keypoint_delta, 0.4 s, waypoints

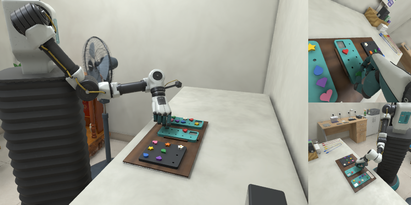R 47 423 871, 0 100 0, 22 0 -97, 5, tips 17 32 106, 18 60 108, 7 45 63, -10 43 56, -22 42 51. Base. Camera 452, 0 33 94, 100 0 0

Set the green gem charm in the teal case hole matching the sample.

R500509499501500497499500505t500501499i500496498m500500503r500499503l500499503 B500500500
